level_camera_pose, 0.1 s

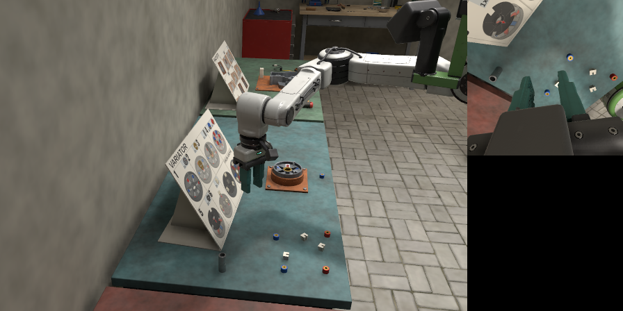R 55 607 1009, 1 100 0, 75 -1 66, 35. Base. Camera 799, 0 46 89, 100 -1 0
R514652502501600500575499566035 B500500500

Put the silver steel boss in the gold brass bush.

R506663488500600500575500566035
